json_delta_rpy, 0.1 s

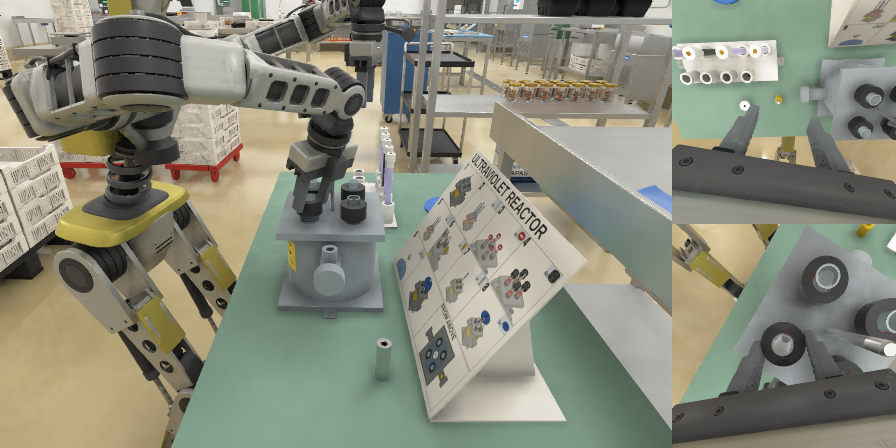R 391 -51 205, -30 17 -94, 49 87 0, 47. L 419 230 332, 0 0 -100, 1 -100 0, 58. Base. Camera 641 -725 523, -26 85 -45, 96 29 1

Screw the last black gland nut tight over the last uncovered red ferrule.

{"right": {"position": {"x": -0.2, "y": -0.3, "z": 0.0}, "rotation": {"roll": 0.1, "pitch": 0.0, "yaw": -5.2}, "grip": 0.34}}
